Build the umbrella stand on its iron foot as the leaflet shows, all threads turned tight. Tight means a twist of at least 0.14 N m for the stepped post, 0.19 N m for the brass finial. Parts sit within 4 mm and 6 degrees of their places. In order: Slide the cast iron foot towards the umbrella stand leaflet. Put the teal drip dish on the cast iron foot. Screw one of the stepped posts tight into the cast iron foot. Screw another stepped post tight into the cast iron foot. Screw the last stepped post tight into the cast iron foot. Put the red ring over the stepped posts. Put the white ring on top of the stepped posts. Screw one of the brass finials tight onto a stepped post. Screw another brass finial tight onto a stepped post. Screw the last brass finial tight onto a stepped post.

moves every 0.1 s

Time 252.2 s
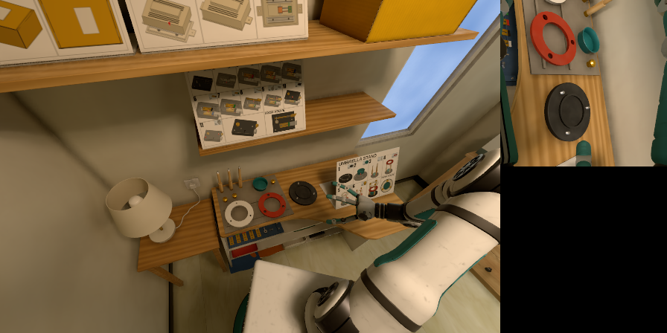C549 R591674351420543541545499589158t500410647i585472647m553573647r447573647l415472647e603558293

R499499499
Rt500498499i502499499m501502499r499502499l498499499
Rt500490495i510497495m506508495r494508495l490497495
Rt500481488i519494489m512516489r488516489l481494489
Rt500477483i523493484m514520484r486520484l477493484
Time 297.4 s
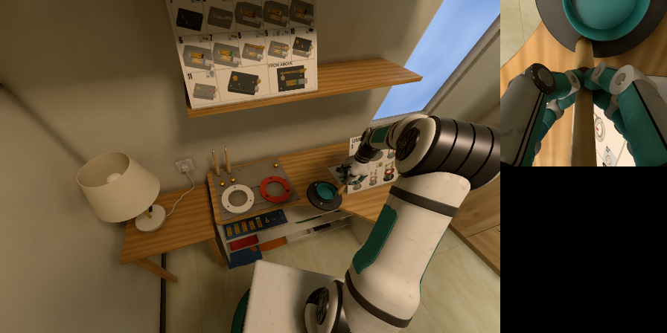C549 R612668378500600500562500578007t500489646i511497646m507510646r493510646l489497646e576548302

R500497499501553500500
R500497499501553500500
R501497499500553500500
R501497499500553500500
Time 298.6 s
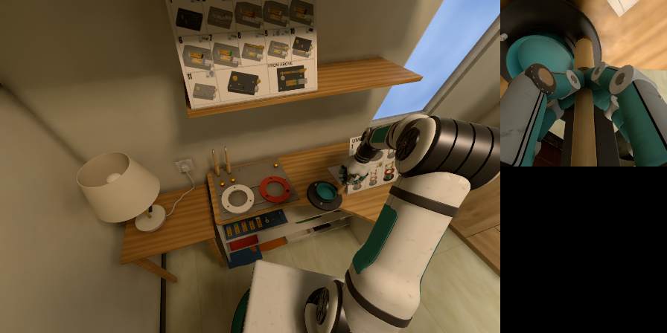C549 R612668378500600500508500400007t500489646i511496646m507510646r493510646l489496646e576548302

R500497498500535500500t500511493i484506490m491486490r509486490l516505490
R500498499500512500500t500499500i499500500m500500501r501500500l501500500
R500498499500484500500i500500499m500501500r500501500l499500500
R500499499500461500500i500500499r500500499
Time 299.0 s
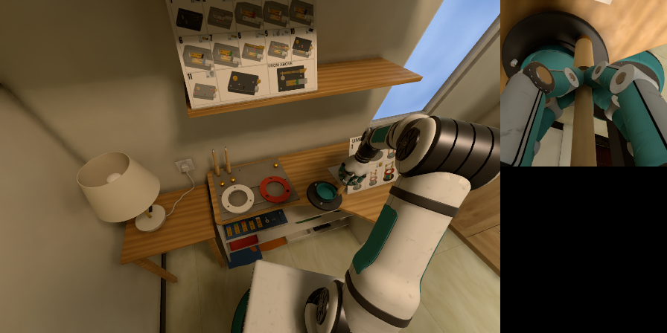C549 R613667378500600500488500401011t500486647i513496648m508511647r492511647l487495648e576548302

R500500499500450500500t500500499i500500499m500500499r500500499
R500500499500448500500t500499499i501499499m501501499r499501499l499500499
R500499499500448500500t500495499i506498499m504504499r497505499l494499499
R500499499500447500500t500490500i510496500m507508500r494509500l490497499
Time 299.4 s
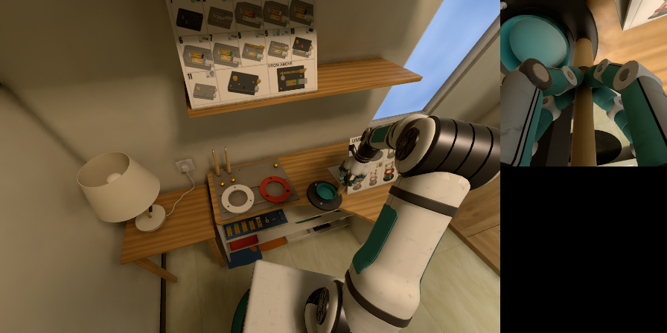C549 R613668378500600500560500420015t500485646i515495646m509513646r491513646l485495646e576548302

R500499499501447500500i508497500m505506500r495507500l492498499
R500499499501448500500t500496501i504499501r497503501l496498501
R500499498500448500500
R500499498500447500500l500500501
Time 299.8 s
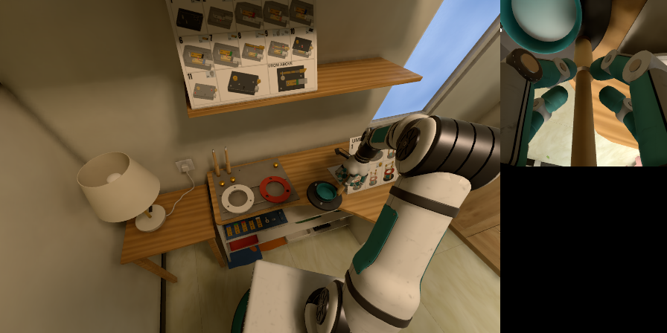C549 R613667378500600500599500487031t500477647i522493647m513519646r486519646l478493647e576548302

R500500499500447500500
R500499499500448500500
R500499499500448500500
R500499499500447500500
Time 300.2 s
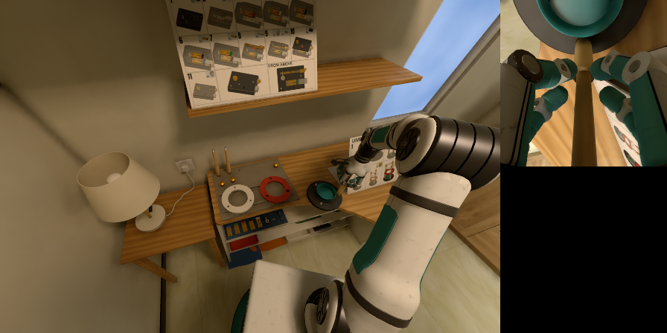C549 R612668378500600500579500562030t500477647i522493647m513519646r486519646l478493647e576548302

R500499499500447500500
R500499499500448500500
R501499499500448500500
R501499499500447500500
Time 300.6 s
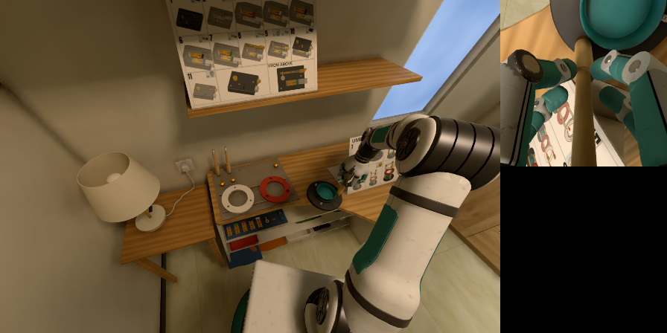C549 R613668378500600500511500599030t500477647i522493647m513519646r486519646l478493647e576548302

R500499499500447500500
R500499499500448499500
R500499499500448499500
R500499499500447500500
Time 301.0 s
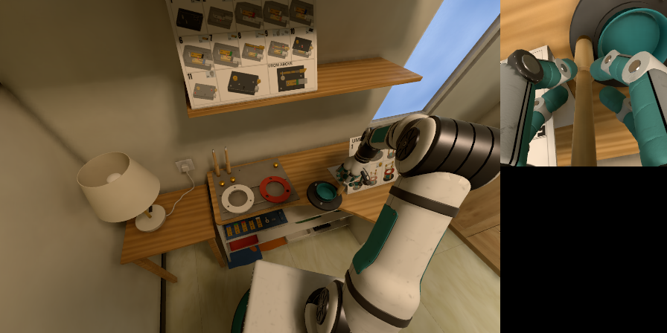C549 R613668378500600500437500578030t500477647i522493647m513519646r486519646l478493647e576548302

R500499499500447500500
R500499499500448500500
R500499499500448500500t500501500i499500500l501500500
R500499499500448500500t500505500i496501500m499498501r502497501l504501500
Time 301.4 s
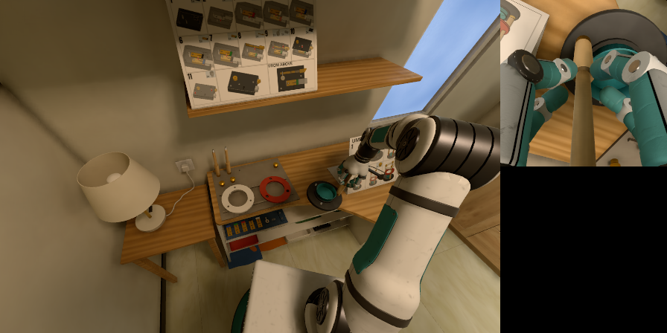C549 R613668378500600500400500509030t500477647i522493647m513519646r486519646l478493647e576548302

R500499499500447500500t500506500i495502500m498497501r503496501l505502500
R500499499500447500500t500506500i494502500m497496500r503496500l506502500
R500499499501448500500t500506499i494502499m497495499r504495499l506502499
R500499499501458500500t500506499i494502499m497495499r504495499l506502499
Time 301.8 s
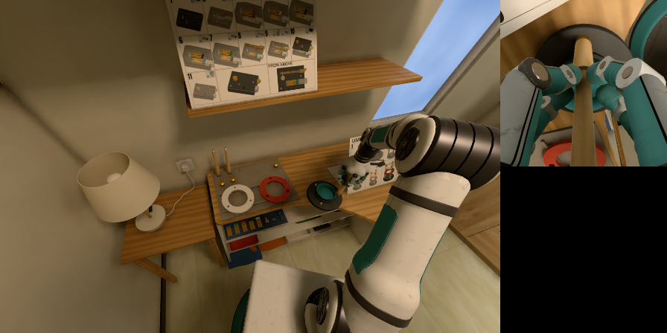C549 R612668378500600500423500436019t500485647i516495647m511515647r489514647l484495647e576548302

R500499499500478500500t500505500i494502500m497496500r504495500l506502500
Rt500499500m497496500r503496500
Ri500500499m497496500r500499499l500500499
Rt500503499i497501498m499499499r502498498l503501498
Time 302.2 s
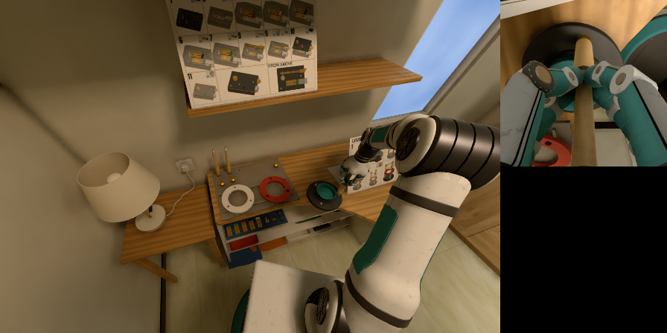C549 R612667378500600500437500422012t500486647i513496648m508511647r492511647l487496648e576548302

R500500499500510500500t500515493i481506488m490487490r511485489l519506488
R500500499500531500500t500525484i467511475m482475476r520473476l533511475
R500499499500547500500t500531476i460513462m477468464r524466463l540513462
R500499498500552501500m477469465l539512464
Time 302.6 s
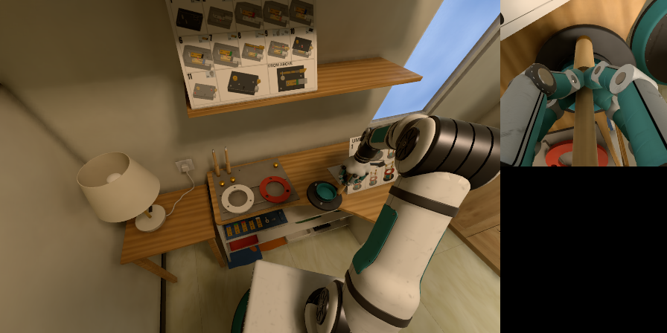C549 R612668378500600500412500453008t500489646i511496646m508510646r494510646l489497646e576548302

R500498498500552501500t500529477i461514463l538512464
R500498498500553500500r522467464
R499498499500553500500
R499498499500552500500
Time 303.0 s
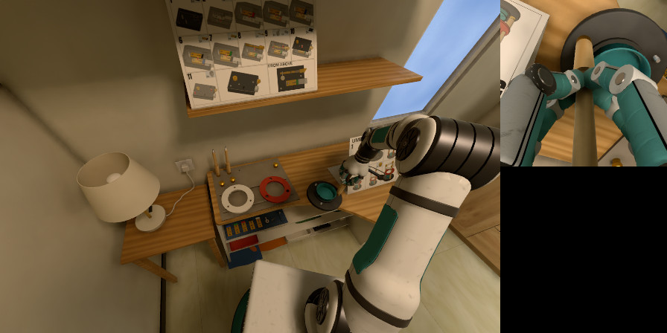C549 R613668378500600500405500530007t500489646i511496646m507510646r494510646l489497646e576548302

R499498499500553500500
R499498499500553500500
R500498499500553500500
R500498499500552500500
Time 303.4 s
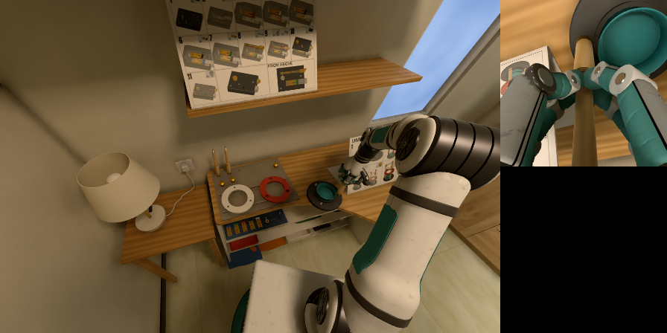C549 R613668378500600500455500589007t500489646i511496646m507510646r494510646l489497646e576548302

R500498499500552500500
R500498499500553501500
R500498499501553500500
R500498500500553500500
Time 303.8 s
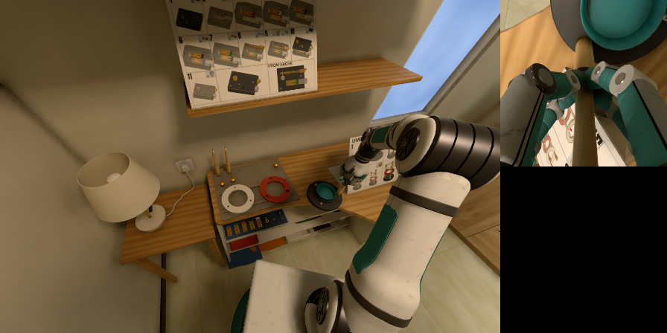C549 R613668378500600500532500595007t500489646i511496646m507510646r494510646l490497646e576548302

R500498500500553500500
R500498499500553500500i462515463m478470467
R500498499501552500500
R500498499501552500500
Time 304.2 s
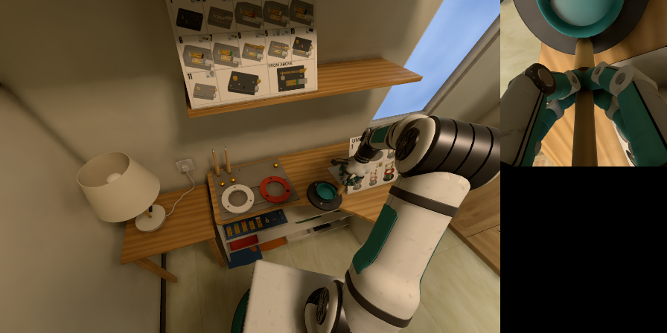C549 R612668378500600500590500544007t500489646i511496646m507510646r494510646l489497646e576548302

R500498499500553500500
R500498499500553500500
R501498499500553500500
R501498499500553500500
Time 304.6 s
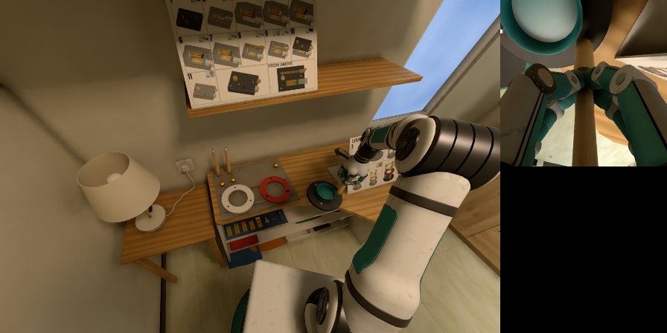C549 R612668378500600500594500466007t500489646i511496646m507510646r494510646l490497646e576548302

R501498499500552500500
R501498499500552500500
R501498499500553500500
R500497499500553500500i462516463r521466464l538513464
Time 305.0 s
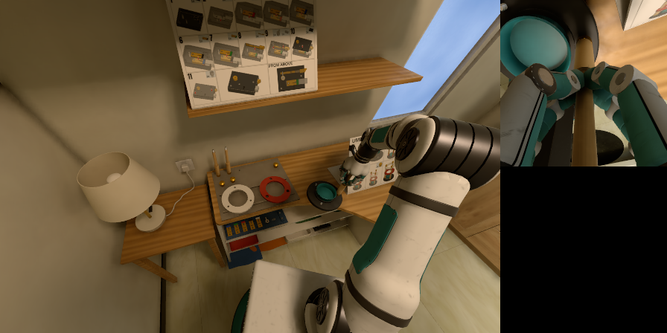C549 R613668378499600500542500409007t500489646i511496646m507510646r494510646l489497646e576548302

R500497498500553500500
R500498498500549500500t500523484i469513474m482476477r517472475l530510475
R500498498500530500500t500508495i488505493m493491494r507489493l512504493
R500498498500507500500t500499500i500499500m501500500r501500500l500499500
